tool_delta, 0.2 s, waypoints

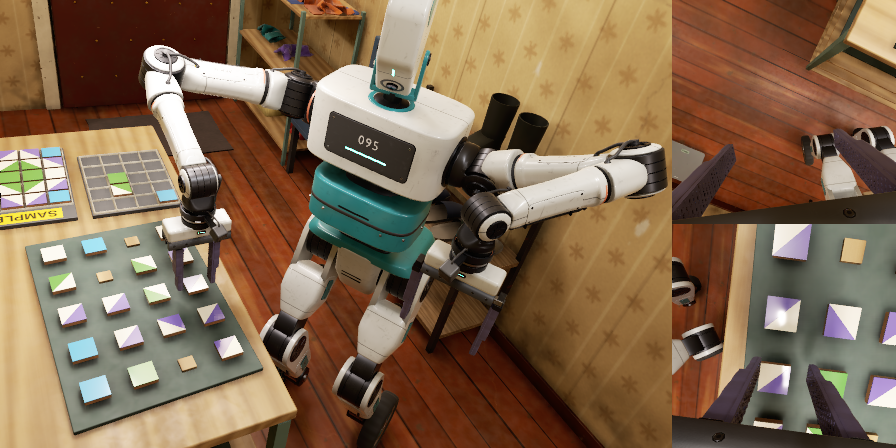R -150 902 924, 0 100 1, -87 0 -49, 60. L 325 755 727, 0 100 0, -87 0 49, 128. Base. Camera 971, 11 60 79, 98 -17 0

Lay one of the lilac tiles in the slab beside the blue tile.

R568488510500501498500 L500500500500500500500 B500500500
